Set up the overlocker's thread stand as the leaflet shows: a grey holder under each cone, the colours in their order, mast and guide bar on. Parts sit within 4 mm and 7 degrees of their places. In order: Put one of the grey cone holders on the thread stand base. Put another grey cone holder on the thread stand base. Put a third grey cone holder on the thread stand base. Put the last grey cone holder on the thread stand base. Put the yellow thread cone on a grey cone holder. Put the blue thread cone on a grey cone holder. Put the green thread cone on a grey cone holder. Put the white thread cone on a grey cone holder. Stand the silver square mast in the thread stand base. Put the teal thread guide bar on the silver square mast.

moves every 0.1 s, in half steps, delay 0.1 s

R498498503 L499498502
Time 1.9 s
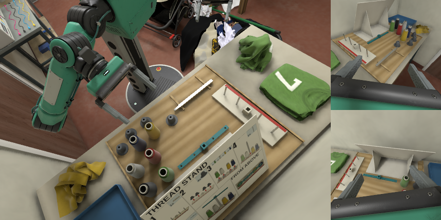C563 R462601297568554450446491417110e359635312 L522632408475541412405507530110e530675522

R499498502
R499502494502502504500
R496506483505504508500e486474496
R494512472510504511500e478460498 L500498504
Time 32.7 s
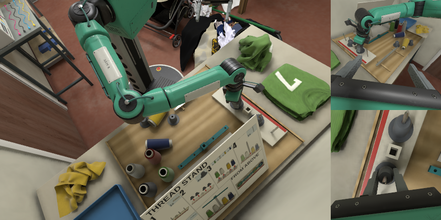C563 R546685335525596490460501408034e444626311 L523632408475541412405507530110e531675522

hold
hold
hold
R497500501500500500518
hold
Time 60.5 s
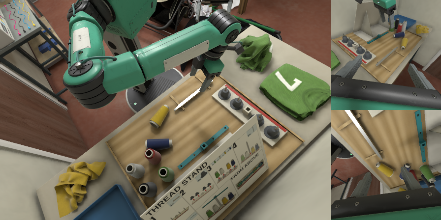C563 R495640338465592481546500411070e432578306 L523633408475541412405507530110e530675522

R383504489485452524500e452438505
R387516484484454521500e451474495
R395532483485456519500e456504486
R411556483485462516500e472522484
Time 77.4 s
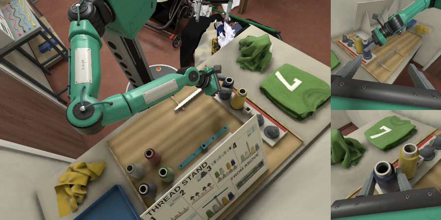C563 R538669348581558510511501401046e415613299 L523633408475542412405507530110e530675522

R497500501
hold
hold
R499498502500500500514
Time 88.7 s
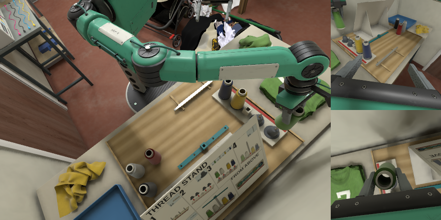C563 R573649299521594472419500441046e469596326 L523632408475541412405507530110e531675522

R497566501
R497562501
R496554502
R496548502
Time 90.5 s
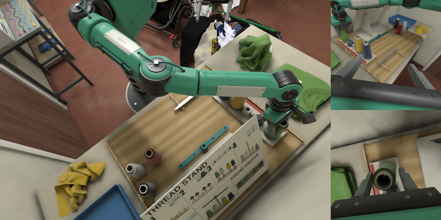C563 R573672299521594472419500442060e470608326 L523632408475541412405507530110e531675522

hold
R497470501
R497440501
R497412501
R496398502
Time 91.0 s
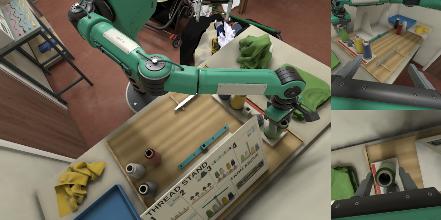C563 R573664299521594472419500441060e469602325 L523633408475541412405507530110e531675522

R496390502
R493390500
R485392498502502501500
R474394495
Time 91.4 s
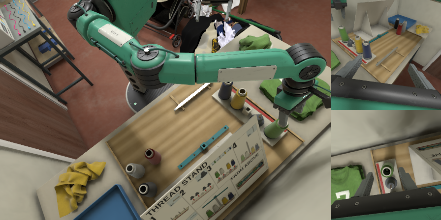C563 R573641299521594472419501441060e468591325 L523633408475541412405507530110e531675522

R456400491500504500500e469446485
R439412487500504500500
R419432482500506500500
R406452480500508500500
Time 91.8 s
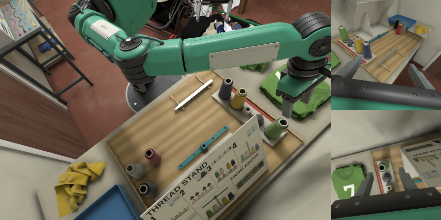C563 R563621297520594472417501444060e456580318 L523632408475541412405507530110e531675522

R395476478502508501500
R393492479502508501500
R391502478502508501500
R391506478501508503500
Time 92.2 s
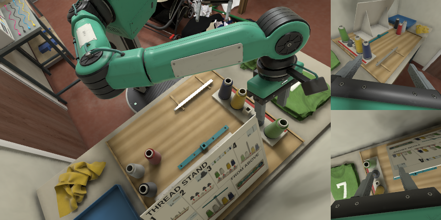C563 R541616293519594471414501449060e435579307 L523632408475541412405507530110e531675522

R391508478501508503500
R392510476502508501500
R392508476502508501500
R392508476502508501500
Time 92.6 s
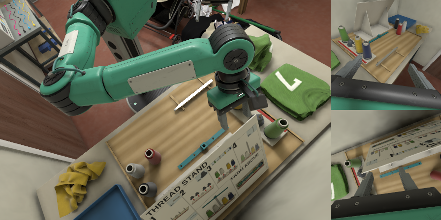C563 R518618287517594470411501454060e414583301 L522632408475541412405507530110e531675522

R394508477499508502500e408514488
R394510477499510502500
R394510477502510501500
R395510475502508501500
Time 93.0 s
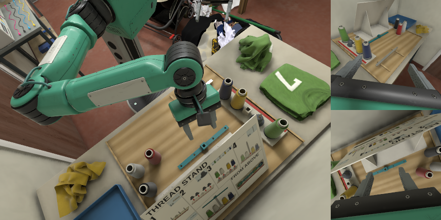C563 R495620282514594468408501460060e392587299 L522632408475541412405507530110e531675522

R395508475502508501500
R395508475499508502500
R395510475499508502500
R395510475502508501500
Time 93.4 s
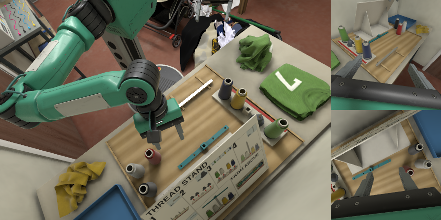C563 R472623276512594468406500465060e372594302 L522632408475542412405507530110e531675522

R396510474502508501500
R397514475500508500500
R402526475499508502500
R408540477499508502500
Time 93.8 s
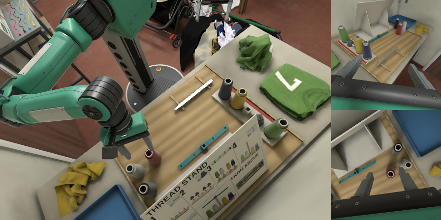C563 R449626270511594468404501471060e354602308 L522632408475542412405507530110e531675522

R425562480500506500500
R442582487500504500500
R460594491e464522527
R475598498500502500500e474520519
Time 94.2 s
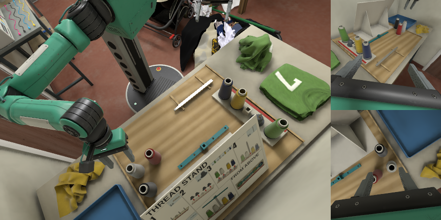C563 R435642266509594467403500475060e343607315 L522632408475542412405507530110e531675522

R487580501
R493558503
R498530503
hold
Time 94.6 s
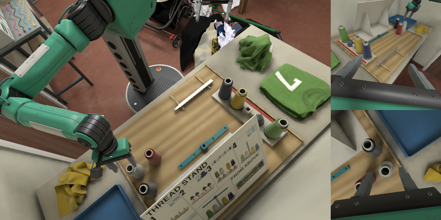C563 R432658265508594467403500475060e340609317 L522632408475542412405507530110e531675522

hold
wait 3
R502496504
hold
hold
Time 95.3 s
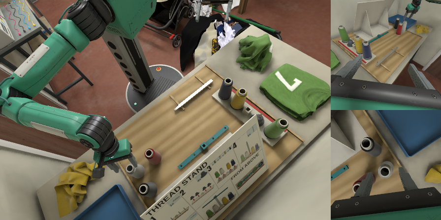C563 R432658265509594467403500475060e341609317 L522632408475542412405507530110e531675522

hold
R503522502500500500510
R506548502
R504564500
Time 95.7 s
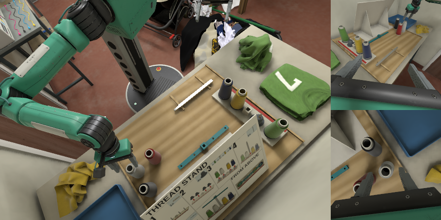C563 R433662265508594467403500475070e341608316 L522632408475542412405507530110e531675522

R502564497
R501550498
R499532502
R498516503
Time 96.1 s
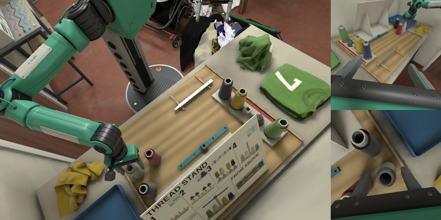C563 R434674264508594467403500475070e343607315 L522632408475542412405507530110e531675522

hold
hold
hold
R501498503500500500460
R501498503500500500460
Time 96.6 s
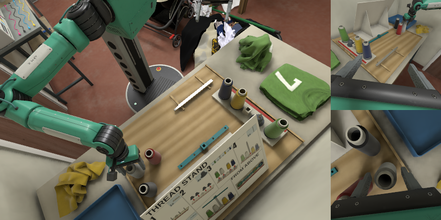C563 R434676264508594467403500475065e343607315 L522632408475542412405507530110e531675522

R499496502500500500460
R499496502500500500460
R499496502500500500490
R500496504500500500490
R500496504500500500490
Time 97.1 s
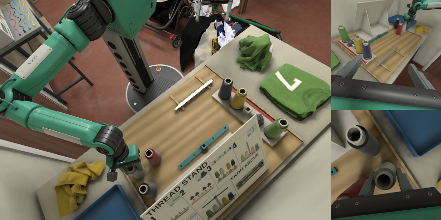C563 R434676264508594467403500475047e343607315 L522632408475542412405507530110e531675522

hold
R499498502
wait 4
R499468502
R501438503
R502410504
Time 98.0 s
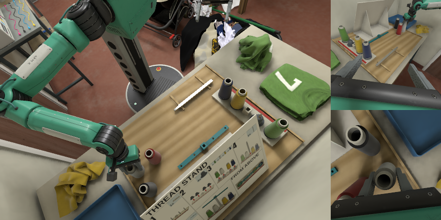C563 R434672264508594467403500475047e342607315 L522633408475542412405507530110e531675522

R505394508e499506502
R509388513499498502500
R516390520499496502500
R528398534500494500500
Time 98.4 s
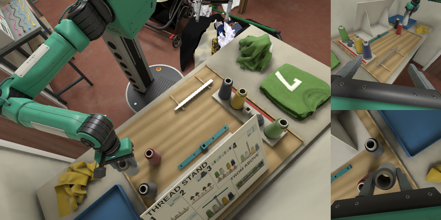C563 R435650266508594467403500474047e344607315 L522632408475542412405507530110e530675522

R538404548500490500500
R549422560500488500500
R561442572500486500500
R569462582500484500500
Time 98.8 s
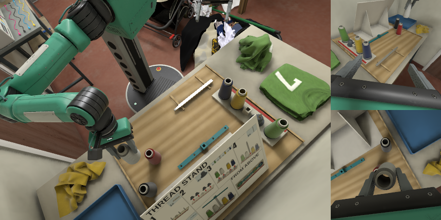C563 R444632277511594468406500467047e351603310 L522632408475542412405507530110e530675522

R573474582500482500500
R578480578500482500500
R583480574500482500500e577458473
R587478568500480500500e583456475
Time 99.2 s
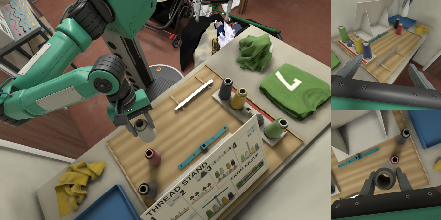C563 R461627293515594470411500455047e365596304 L522632408475542412405507530110e531675522

R592474561501480498500e588460478
R596476554501482498500e595460482
R597474548500482500500
R602470541500480500500
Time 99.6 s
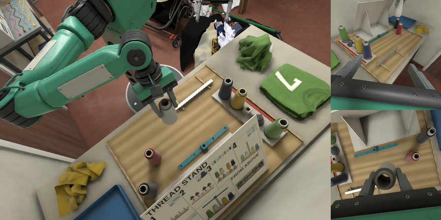C563 R482622305519594472418500443047e385587300 L522633408475542412405507530110e531675522

R603472535500480500500
R603470528499480497500
R604470524499480497500
R605470517498482499500e597470515
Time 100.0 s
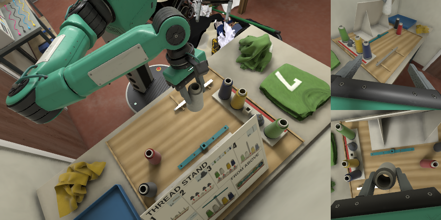C563 R504616312523594476427500431047e406581300 L523633408475542412405507530110e531675522

R607470514498482499500e596470521
R608468510499482497500
R607470504499482497500
R606474501498482499500
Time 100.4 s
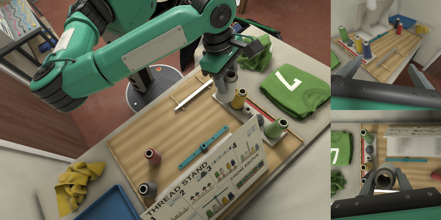C563 R528610314526594479437500422047e427576305 L523633408475542412405507530110e531675522

R609486501498482499500
R606508501498482499500
R597532500499484497500
R578562497499486497500
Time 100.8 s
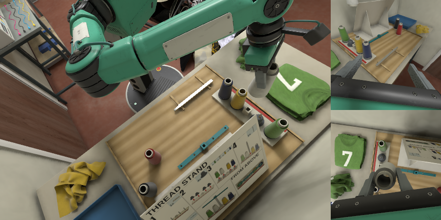C563 R551610314528595483448500414047e447577313 L523633408475541412405507530110e531675522

R554586497498490499500
R531600496498494499500e529544507
R515602498
R504586498
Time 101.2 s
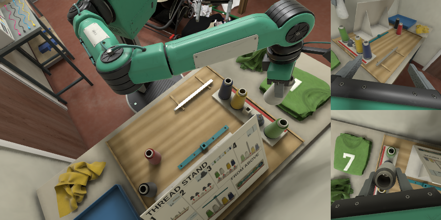C563 R563629314529594484454500411047e453586315 L523633408475541412405507530110e531675522

R497564501
R496532500
R496508500500498500500
hold
